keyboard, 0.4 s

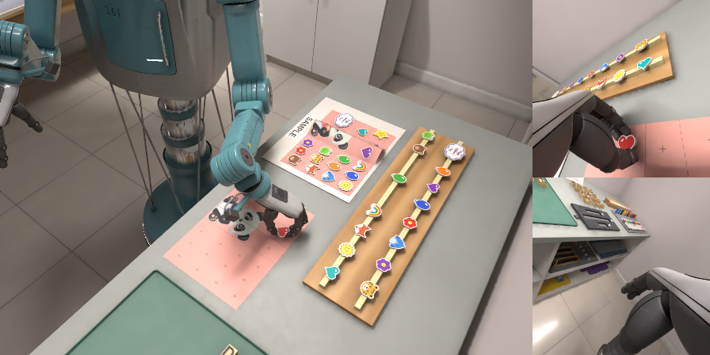R -541 610 666, 0 100 0, -32 0 -95, 96, tips 15 -12 123, 21 106 124, 4 106 125. L 40 763 544, 0 100 0, -100 0 1, 22, tips 14 -26 125, 21 -60 125, 3 -65 126. Base. Camera 781, 0 73 68, 100 0 0

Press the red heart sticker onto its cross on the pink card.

L> a3 r7 z7 thumb 0 4 0 index 0 -3 0 middle 0 -4 -1
